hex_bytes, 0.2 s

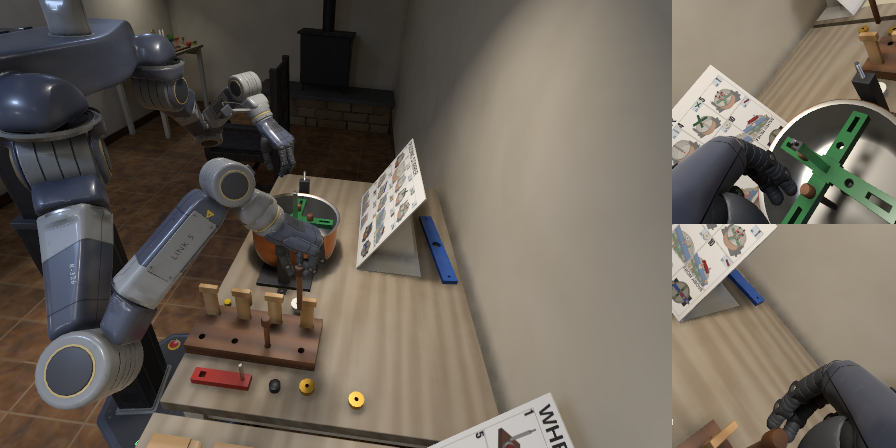R -40 460 498, 0 100 0, 97 0 25, 13, tips 16 30 124, 24 59 126, 6 57 125, -10 41 60, -22 41 54. L -142 453 906, 0 100 1, -86 0 52, 32, tips 15 -23 124, 24 -70 126, 6 -70 125, -10 -40 66, -21 -39 59. Base. Camera 696, 4 57 82, 100 -7 0

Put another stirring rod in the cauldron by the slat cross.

9D08296BB800800800FFF800800800800800800800800800800800800800800800800800800800800800A9B800800800800800800800800800800800800800800800800800800
